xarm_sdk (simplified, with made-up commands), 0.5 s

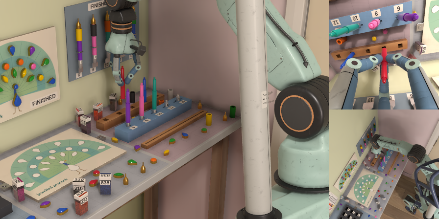R 562 117 141, 0 0 -100, 40 92 0, 8, tips 0 -12 146, 10 6 146, -11 6 146. Camera -739 886 733, 74 -53 -41, -57 -82 2
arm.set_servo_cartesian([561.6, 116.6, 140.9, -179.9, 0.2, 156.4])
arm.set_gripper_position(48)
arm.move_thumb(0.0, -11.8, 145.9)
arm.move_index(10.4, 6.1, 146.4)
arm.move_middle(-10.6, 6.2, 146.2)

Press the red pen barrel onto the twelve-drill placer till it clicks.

arm.set_servo_cartesian([546.0, 2.1, 156.9, -179.6, 0.1, 164.3])
arm.set_gripper_position(0)
arm.move_thumb(0.0, 2.2, 137.9)
arm.move_index(-7.9, -4.6, 134.1)
arm.move_middle(7.7, -4.5, 133.9)
